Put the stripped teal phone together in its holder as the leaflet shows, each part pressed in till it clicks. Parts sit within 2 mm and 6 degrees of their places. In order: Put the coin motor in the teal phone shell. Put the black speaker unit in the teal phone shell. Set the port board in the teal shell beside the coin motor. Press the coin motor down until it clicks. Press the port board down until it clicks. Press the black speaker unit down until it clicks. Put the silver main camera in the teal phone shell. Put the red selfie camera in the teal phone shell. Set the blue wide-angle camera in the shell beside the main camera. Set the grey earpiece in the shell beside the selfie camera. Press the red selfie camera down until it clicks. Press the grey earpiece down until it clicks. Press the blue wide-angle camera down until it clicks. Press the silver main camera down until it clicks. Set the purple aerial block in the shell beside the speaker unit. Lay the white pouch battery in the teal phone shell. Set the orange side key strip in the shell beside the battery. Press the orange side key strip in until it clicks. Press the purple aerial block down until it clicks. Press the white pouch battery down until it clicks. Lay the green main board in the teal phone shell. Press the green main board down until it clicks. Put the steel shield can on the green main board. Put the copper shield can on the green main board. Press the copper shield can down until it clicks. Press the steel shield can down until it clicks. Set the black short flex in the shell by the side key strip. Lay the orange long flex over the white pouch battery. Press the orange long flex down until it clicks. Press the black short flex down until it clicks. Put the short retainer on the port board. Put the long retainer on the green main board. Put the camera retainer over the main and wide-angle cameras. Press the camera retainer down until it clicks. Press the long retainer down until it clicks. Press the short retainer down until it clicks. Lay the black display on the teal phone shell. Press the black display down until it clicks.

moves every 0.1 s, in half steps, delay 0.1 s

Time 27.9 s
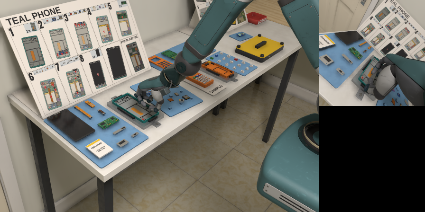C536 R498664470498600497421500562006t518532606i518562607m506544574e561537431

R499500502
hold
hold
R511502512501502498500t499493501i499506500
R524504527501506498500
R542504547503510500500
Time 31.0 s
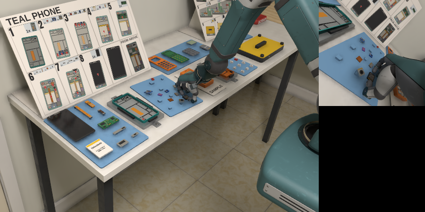C536 R533680512505600505440499580016t517525606i517568607m506544574e571548456

hold
Ri500495500
Rt500502500i500495500
Ri500495500
R503504500t500498500i500499500
Rt500500499i501498499m500500498
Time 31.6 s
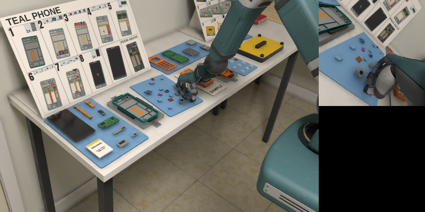C536 R533680512505600505440499580008t518530607i518564608m506544574e571548455

Rt500501498i501497498m500500497
R503502497t500503499i500496499m500500497
R501498498t500503499m500500497
R501494498m500500497
R502490501m500500497
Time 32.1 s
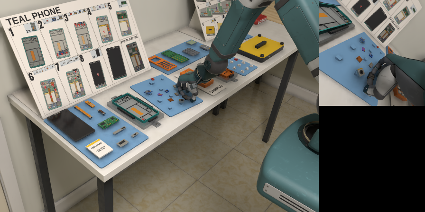C536 R533680512505600504440500580008t518530606i518563608m506544570e571548455

R502484501m500500497
R500478500
R500466500m500500497
R500456500
R500452500
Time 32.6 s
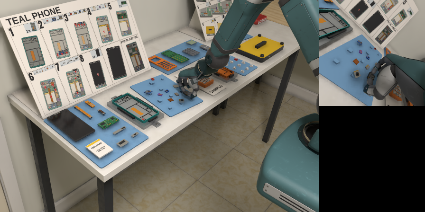C536 R533674512505600505440500580008t518530606i518563608m506544566e572545453

R500458500
R500474500
hold
hold
hold
R487502487500496500500
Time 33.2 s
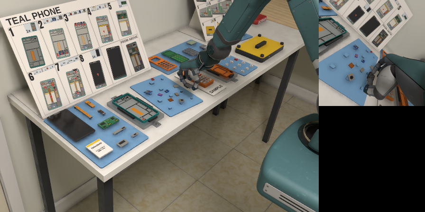C536 R533667512505600504440500580008t518530606i518563608m506544565e575540449

R473502470499494502500
R453504451499490502500
R435504437497486503500
R424506425497484503500
R421506420496482505500
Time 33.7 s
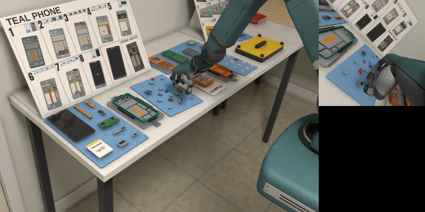C536 R525668503504600504435500576008t518530606i518563608m506544565e571539445

R421506417496482505500
R423506421495484503500
R437508435496486502500
R453512451497490503500
R471518469499494502500
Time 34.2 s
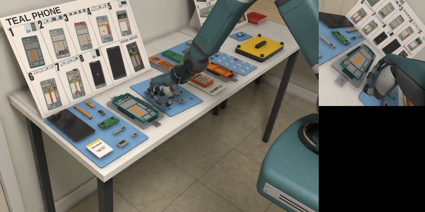C536 R507669485501600501425500566008t518530606i518563608m506544565e562540438

R484520484
R494514495
hold
hold
hold
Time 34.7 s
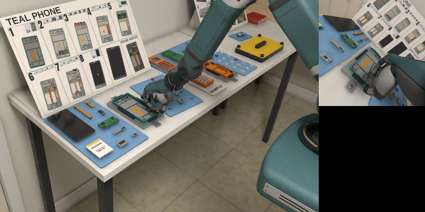C536 R503673481501600501423500564008t518530606i518563608m506544565e559542438

R500504500499500502500
R500510500499502502500
R498512499499502502500
R498510499499502502500
R500508500
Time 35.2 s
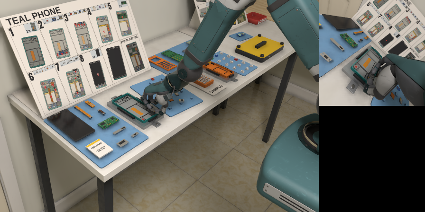C536 R502675480500600500424500565008t518530606i518563608m506544565e558543439

hold
hold
R500500500t500502499
Rt500501500i500499500
Rt500499500i500501500
Rt500496500i500503500
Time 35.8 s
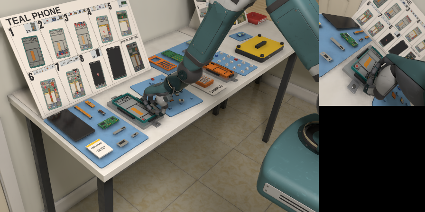C536 R502676480500600500424500565008t518530607i518563608m506544565e557544439

Ri500504500
Rm500500504
Rm500500506
Rm500500506
Rm500500505
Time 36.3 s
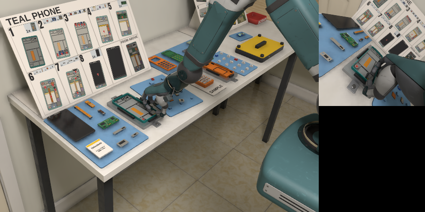C536 R502676480500600500424500565014t518526607i518567608m506544568e557544439

R500492500
R501484498m500500502
R506472499
R510464498m500500501
R514458499500502500500
